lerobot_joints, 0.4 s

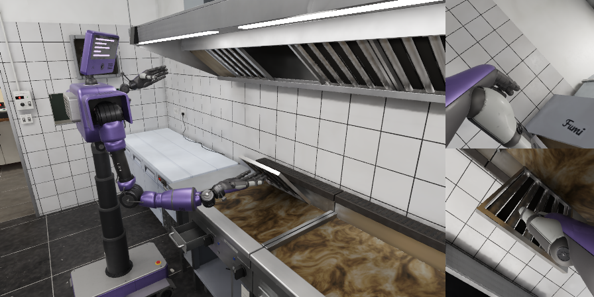R joints 3 1 36 89 -59 39 -114, 754 -682 1203, 54 0 84, 84 0 -54, 52, tips 98 182 130, 47 251 170, 9 268 179, -31 254 171, -69 211 155. L joints 20 28 26 140 50 -53 82, 655 437 1712, 61 -77 16, -70 -63 -34, 168, tips 26 18 216, 37 -182 218, 7 -183 219, -22 -184 213, -49 -181 180. Torso joints 715. Camera -252 -1957 1845, 51 80 -32, 84 -55 -3
{"right_j1.pos": 3.2, "right_j2.pos": 1.1, "right_j3.pos": 35.7, "right_j4.pos": 89.2, "right_j5.pos": -59.5, "right_j6.pos": 39.5, "right_j7.pos": -113.5, "right_grip.pos": 31, "right_thumb_x.pos": 97.7, "right_thumb_y.pos": 181.6, "right_thumb_z.pos": 129.6, "right_index_x.pos": 46.6, "right_index_y.pos": 250.6, "right_index_z.pos": 169.5, "right_middle_x.pos": 9.2, "right_middle_y.pos": 268.3, "right_middle_z.pos": 178.7, "right_ring_x.pos": -31.1, "right_ring_y.pos": 253.7, "right_ring_z.pos": 170.9, "right_little_x.pos": -69.0, "right_little_y.pos": 210.6, "right_little_z.pos": 154.8, "left_j1.pos": 20.4, "left_j2.pos": 28.3, "left_j3.pos": 25.8, "left_j4.pos": 139.5, "left_j5.pos": 49.7, "left_j6.pos": -53.0, "left_j7.pos": 82.0, "left_grip.pos": 100, "left_thumb_x.pos": 26.3, "left_thumb_y.pos": 18.5, "left_thumb_z.pos": 216.2, "left_index_x.pos": 36.8, "left_index_y.pos": -182.4, "left_index_z.pos": 218.3, "left_middle_x.pos": 7.0, "left_middle_y.pos": -183.0, "left_middle_z.pos": 219.2, "left_ring_x.pos": -21.9, "left_ring_y.pos": -184.0, "left_ring_z.pos": 212.7, "left_little_x.pos": -49.1, "left_little_y.pos": -180.8, "left_little_z.pos": 180.0, "t1.pos": 714.6}

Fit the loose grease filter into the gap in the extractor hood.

{"right_j1.pos": 4.5, "right_j2.pos": 0.5, "right_j3.pos": 36.7, "right_j4.pos": 87.8, "right_j5.pos": -58.0, "right_j6.pos": 41.7, "right_j7.pos": -115.8, "right_grip.pos": 56, "right_thumb_x.pos": 141.0, "right_thumb_y.pos": 97.3, "right_thumb_z.pos": 173.7, "right_index_x.pos": 40.0, "right_index_y.pos": 223.6, "right_index_z.pos": 191.7, "right_middle_x.pos": 7.3, "right_middle_y.pos": 242.0, "right_middle_z.pos": 195.1, "right_ring_x.pos": -27.6, "right_ring_y.pos": 240.9, "right_ring_z.pos": 180.6, "right_little_x.pos": -66.0, "right_little_y.pos": 214.6, "right_little_z.pos": 151.3, "left_j1.pos": 20.3, "left_j2.pos": 28.3, "left_j3.pos": 25.9, "left_j4.pos": 139.5, "left_j5.pos": 49.8, "left_j6.pos": -53.0, "left_j7.pos": 82.0, "left_grip.pos": 100, "left_thumb_x.pos": 26.3, "left_thumb_y.pos": 18.5, "left_thumb_z.pos": 216.2, "left_index_x.pos": 36.9, "left_index_y.pos": -182.4, "left_index_z.pos": 218.3, "left_middle_x.pos": 7.0, "left_middle_y.pos": -183.0, "left_middle_z.pos": 219.2, "left_ring_x.pos": -21.9, "left_ring_y.pos": -184.0, "left_ring_z.pos": 212.7, "left_little_x.pos": -49.1, "left_little_y.pos": -180.8, "left_little_z.pos": 180.0, "t1.pos": 714.6}
